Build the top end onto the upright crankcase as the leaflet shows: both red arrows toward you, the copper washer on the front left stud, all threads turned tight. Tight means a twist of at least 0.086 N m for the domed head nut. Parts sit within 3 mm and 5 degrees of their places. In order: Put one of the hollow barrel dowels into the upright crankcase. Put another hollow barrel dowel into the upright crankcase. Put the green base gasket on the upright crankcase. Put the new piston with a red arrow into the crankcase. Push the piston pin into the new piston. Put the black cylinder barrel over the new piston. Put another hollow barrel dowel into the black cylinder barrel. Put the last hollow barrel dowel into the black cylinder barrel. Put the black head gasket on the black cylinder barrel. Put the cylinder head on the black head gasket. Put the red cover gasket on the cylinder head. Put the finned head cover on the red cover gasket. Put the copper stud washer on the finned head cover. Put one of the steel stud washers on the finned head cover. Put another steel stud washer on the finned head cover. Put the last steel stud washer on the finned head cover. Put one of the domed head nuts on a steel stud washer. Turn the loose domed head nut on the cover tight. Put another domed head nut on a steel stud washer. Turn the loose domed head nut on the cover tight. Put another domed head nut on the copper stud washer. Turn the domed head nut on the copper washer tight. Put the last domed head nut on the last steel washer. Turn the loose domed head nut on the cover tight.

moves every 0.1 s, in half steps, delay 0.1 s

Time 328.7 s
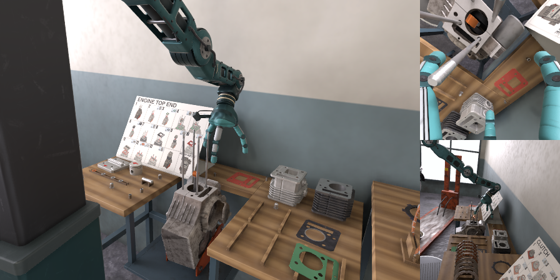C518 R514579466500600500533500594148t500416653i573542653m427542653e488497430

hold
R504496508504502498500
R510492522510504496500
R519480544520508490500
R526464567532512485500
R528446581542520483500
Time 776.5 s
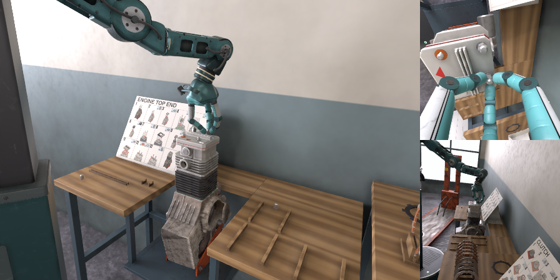C518 R502557456520597514587476543013t500485652i512507651m488507651e452484419

R500500502474388493500
R500500502474388495500t500499501i501500501m499501501
R502500502474386499500
R500502500474386505500
R502500500476386507500m499501500
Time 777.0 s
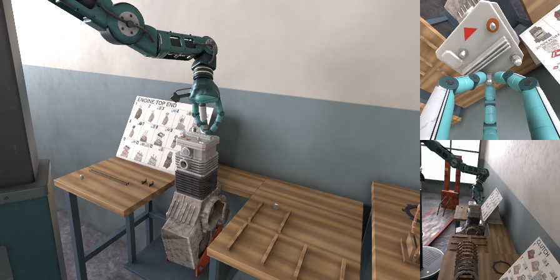C518 R502558456514599510506489599015t500483652i514508653m487508652e445487425

R500502500480386508500i501500500
R500502500484384508500
R500502500490384508500
R500502498494384504500
R500500498498394500500
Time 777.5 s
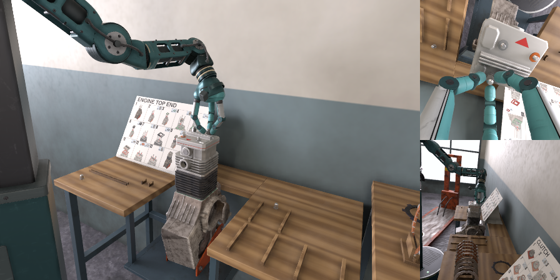C518 R502558456500600501417500556017t500483652i514508653m486508652e438499421

R500498498500432498500
R500500498500472498500
hold
hold
hold
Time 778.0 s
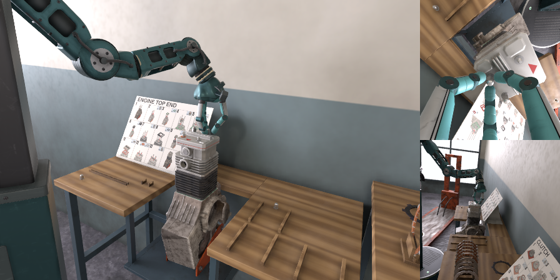C518 R502558456501600500400501508017t500483652i514508653m486508652e434507415

hold
hold
R498500498
hold
hold
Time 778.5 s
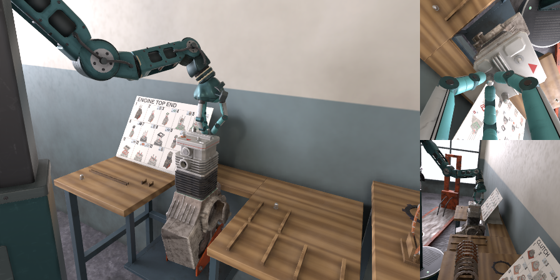C518 R502558456501600500400501508017t500483652i514508653m486508652e433507415

hold
hold
R498500500500464502500t500501500i499499500
R498500500500430502500t500505500i495497500m504498500
R500502498500428500500
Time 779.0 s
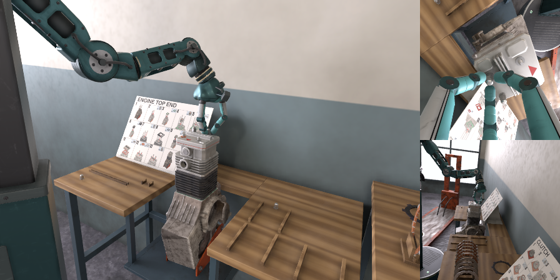C518 R501558456500600500400500492016t500484652i514508653m486508652e433507414

R502502498500448498500t500500499i495497500m504498500
R500502500500468500500t500501499i498499499m501500500
R500502500500490500500t500506498i493496496m505497497
R500502502500540500500t500511496i489494493m510494494
R498502502500588500500t500513494i486492491m514492491
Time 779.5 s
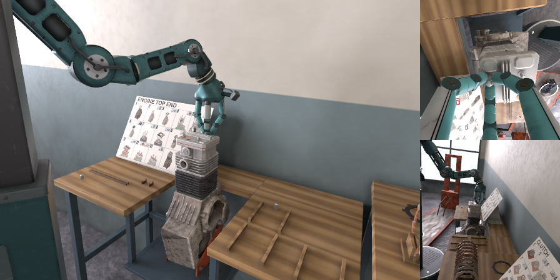C518 R502558456500600500407500463010t500486653i510506653m488507652e433510410

R498500502500612500500
R500500502500618500500
R500500500502622498500i488493493m512492493
R500498500506620494500t500511495
R498498500510620492500
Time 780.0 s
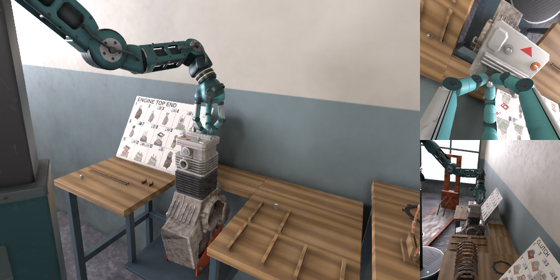C518 R501559456501600502419500558007t500487652i509505652m489506651e437501420

R498498498514618490500
R498498498518618492500
R498496498522618494500
R498496498526618497500
R498496498526616499500m513491492
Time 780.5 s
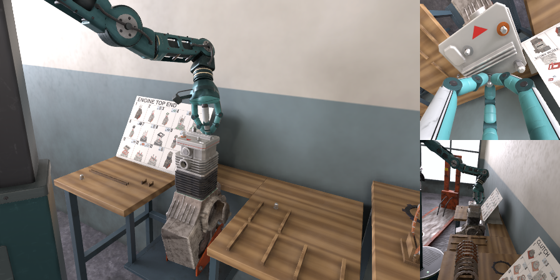C518 R501559456514598510511488599007t500488652i509505652m489507652e445487426

R500496498526614505500
R500496498526616509500
R500496498524616513500
R500498498520614518500
R502498498516614522500
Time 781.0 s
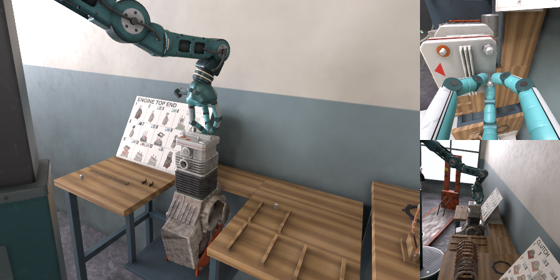C518 R501558456520597513590477537007t500488652i510506653m489506652e451485420

R502498500515616524500
R502498500511618524500t500509495i486492491
R502500500507616524500
R502500500501616522500
R502500500498618520500
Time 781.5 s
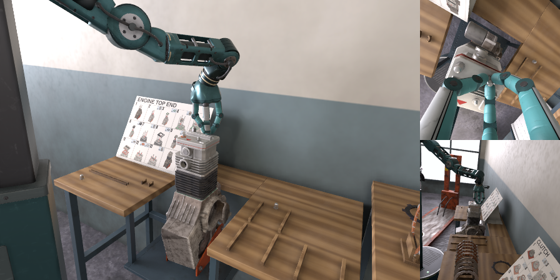C518 R502559456508600505579496439007t500488652i510506653m490506651e453489412

R500500500498618514500
R498500500498620508500
R498502500498620502500
R498502498500618500500
R498500498500618498500
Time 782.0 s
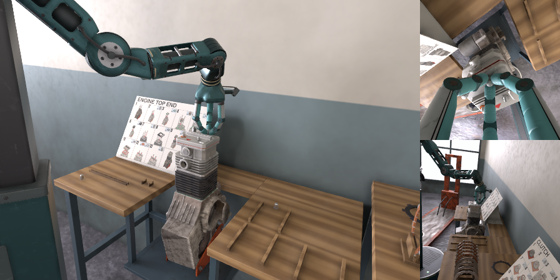C518 R502559456499600499485499401007t500488652i510506652m490506651e443503407

R498500500500612496500
R498500500500572496500
R498500500500528496500
hold
hold
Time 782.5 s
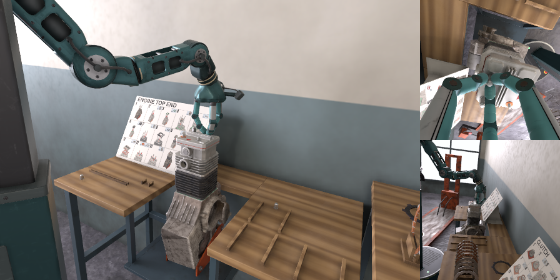C518 R502559456500600500429500429007t500487652i510506652m490506651e435510407

Rt500508496i490494494m509495495
R500498500500490498500t500503499i497498499m503498499
R500498500500450500500t500499500i501500500m499500500
R500498498498410500500t500499500
R500498498500390500500t500498499i501501499m498501499
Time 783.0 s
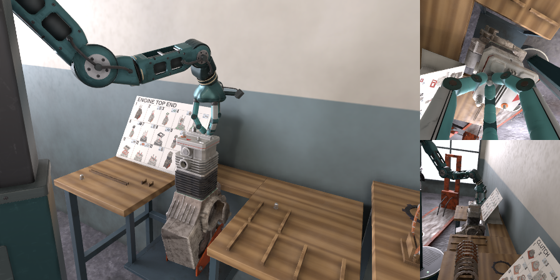C518 R501558456500600500447500415010t500486653i511507653m489506652e435509407

R500498500500384500500t500498499i501501499
R500498500502384498500m498501500
R500498500502384494500m499500501
R500498500504384488500
R500498500504384484500t500501500i501501500
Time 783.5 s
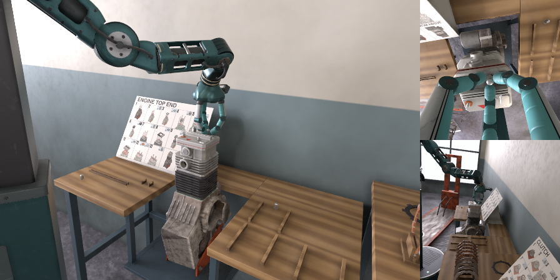C518 R501558456503600501546499411014t500483652i513507652m488507651e448498408

R498498498502386480500t500500501m499501500
R498498500499386478500
R496498500495386476500m498501500
R496498500491386476500m499501501
R496500500485386476500
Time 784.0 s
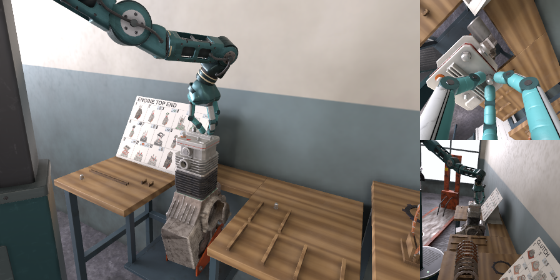C518 R501558455517598511598484493016t500483653i514508652m486508652e453487414

R500498500482388480500
R500498502480388484500
R500498502476388487500
R500500500474388491500
R500500500474388495500t500499500
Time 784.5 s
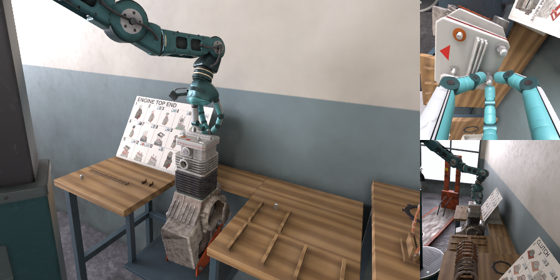C518 R501558456519597513554479582016t500484653i514508652m486508653e449485422

R502502500474386501500
R502502500474386505500
R502502502476386507500
R500500502480386508500
R500500500484384508500
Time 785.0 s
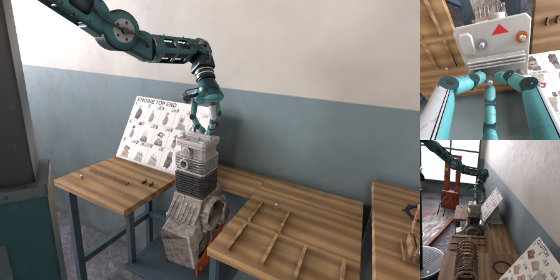C518 R502558456506600505457498590017t500483653i514508652m486508653e443490426

R500502498490384506500
R498502498494384504500
R498500498498394500500
R500498498500430498500
hold
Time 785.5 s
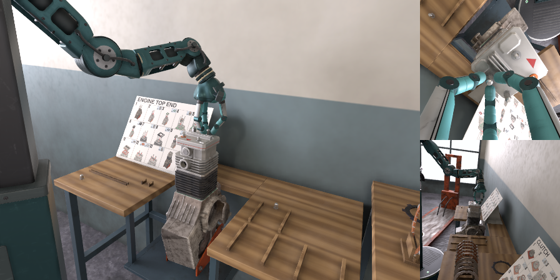C518 R501558456500600500401500514016t500483653i514508652m486508653e434505417

hold
hold
hold
hold
hold
R500502500500462500500t500504500i498499501m504498500
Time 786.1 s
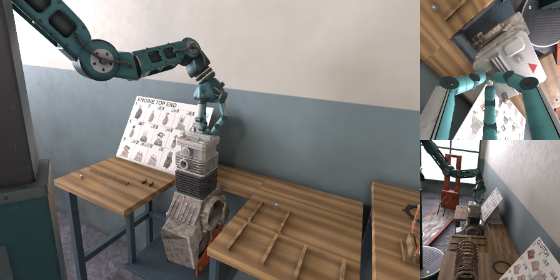C518 R502558456501600500400501509016t500483653i514508652m486508653e433507415

R500502500498428500500t500505500i497498501m505497500
R500502498498430500500t500505500i496498500
R500502498500448500500t500506500i495497500m505497500
R500502498502468500500t500504498i496498498m505497497
R500502498500490500500t500508496i491495495m510494494
